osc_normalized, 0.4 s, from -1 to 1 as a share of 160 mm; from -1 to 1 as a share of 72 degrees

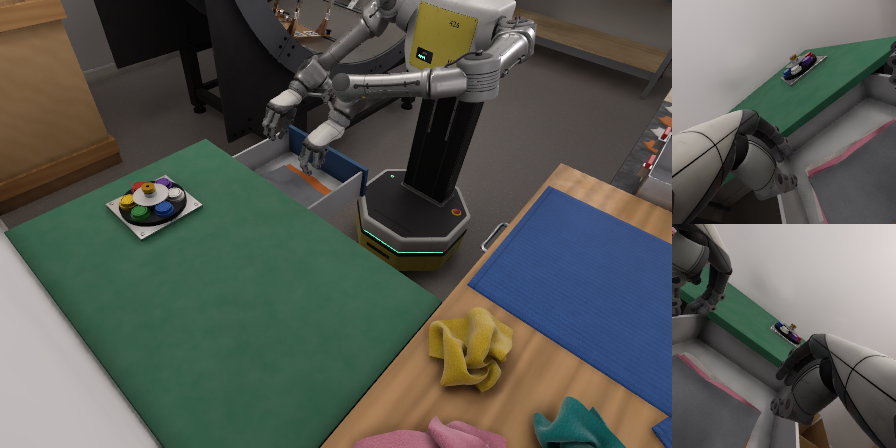R 690 -216 851, 40 1 -92, 92 2 40, 27, tips 15 29 134, 25 72 135, 7 72 135, -11 43 71. L 726 -17 852, 13 -1 -99, -99 4 -13, 25, tips 15 -30 134, 26 -71 135, 7 -71 135, -11 -43 71. Base. Camera 1421 640 1593, -55 -44 -71, -67 74 6

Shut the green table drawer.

[-0.385, 0.126, 0.059, 0.000, -0.140, 0.000, 0.41, 0.000, -0.006, 0.000, 0.000, 0.006, 0.000, 0.000, 0.010, 0.000, 0.000, 0.000, 0.000, -0.188, 0.195, 0.176, 0.003, 0.028, 0.000, 0.41, -0.003, 0.018, 0.000, 0.000, -0.022, 0.002, 0.000, -0.017, 0.000, 0.000, 0.000, 0.000, 0.000, 0.000, 0.000]
